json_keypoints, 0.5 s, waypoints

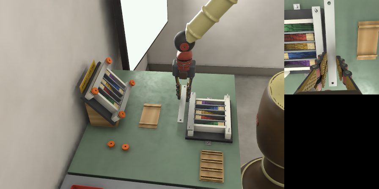R 541 43 113, 1 0 -100, 100 1 1, 23. Base. Camera 451 1081 1022, 20 -73 -65, -98 -19 -8
{"arm": {"points": [540.0, 43.9, 232.7, 519.9, 43.3, 112.5, 562.9, 43.6, 113.0]}, "base": [0.0, 0.0, 0.000]}

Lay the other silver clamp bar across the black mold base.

{"arm": {"points": [392.3, 44.0, 229.8, 375.8, 43.5, 109.8, 409.1, 43.8, 109.9]}}
